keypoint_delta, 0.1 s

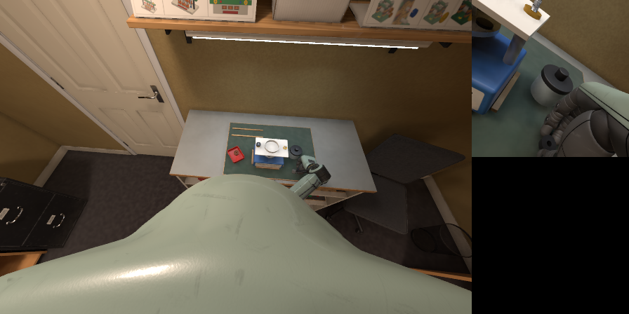R 389 883 390, 0 100 0, 27 0 96, 17, tips 20 38 148, 31 75 149, 8 75 149, -13 48 75. Camera 915, 0 88 47, 100 0 0

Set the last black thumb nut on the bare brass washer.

R499483502505500512495500484t500510498i499494498m500494498r500500498
